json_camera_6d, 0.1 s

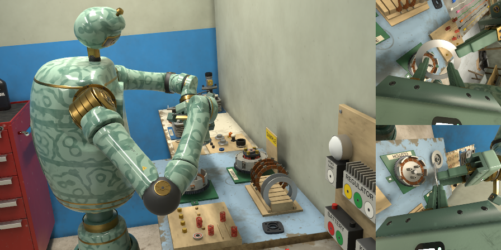R 30 37 1342, -5 38 92, -14 -92 37, 1. L 24 46 1403, 14 92 -37, -66 -19 -73, 46. Base. Camera 1519, -7 -95 -31
{"right": {"position": [0.030, 0.037, 1.342], "rotation": [-0.989, 0.110, -0.099, -0.140, -0.917, 0.374], "gripper": 0.001}, "left": {"position": [0.024, 0.046, 1.403], "rotation": [0.741, -0.342, -0.578, -0.658, -0.195, -0.728], "gripper": 0.046}, "base": [0.000, 0.000, 0.000]}

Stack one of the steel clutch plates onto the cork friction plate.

{"right": {"position": [0.030, 0.037, 1.342], "rotation": [-0.989, 0.110, -0.099, -0.139, -0.918, 0.372], "gripper": 0.000}, "left": {"position": [0.025, 0.051, 1.401], "rotation": [0.740, -0.343, -0.578, -0.658, -0.194, -0.728], "gripper": 0.045}, "base": [0.000, 0.000, 0.000]}
